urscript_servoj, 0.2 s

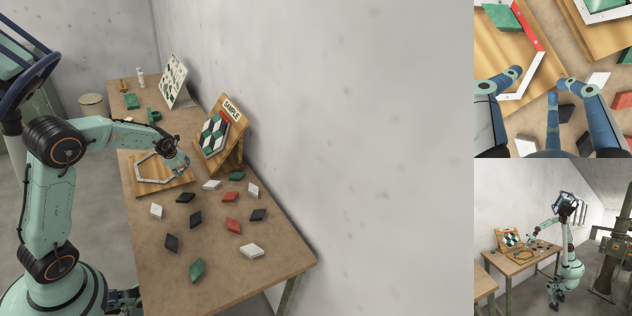R joints -31 6 110 3 30 86, 429 284 98, 30 31 -90, 52 -85 -12, 46, tips 0 -62 147, 13 8 146, -14 8 147. Torso joints 151. Base. Camera 278 -595 871, 33 70 -63, 91 -41 3
servoj([-0.5332, 0.1062, 1.9135, 0.0549, 0.5250, 1.5083])
rq_move(173)
set_thumb([0.000, -0.062, 0.147])
set_index([0.013, 0.008, 0.146])
set_middle([-0.014, 0.008, 0.147])
set_torso([0.151])
set_base([0.000, 0.000, 0.0000])

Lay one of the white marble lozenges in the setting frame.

servoj([-0.4268, 0.1667, 1.8139, 0.0914, 0.5532, 1.4000])
set_thumb([0.000, -0.061, 0.147])
set_middle([-0.013, 0.008, 0.147])
set_base([0.000, 0.000, -0.0001])
